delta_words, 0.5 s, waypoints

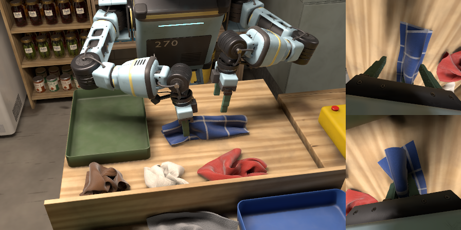R 32 804 933, 10 100 0, -14 2 99, 21. L 151 727 997, -10 99 -1, 14 1 -99, 88. Base. Camera 832, -1 62 78, 100 1 0

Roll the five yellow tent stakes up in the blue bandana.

R down 8 away 1 tipaway 1 open 48 L near 1 B500500500
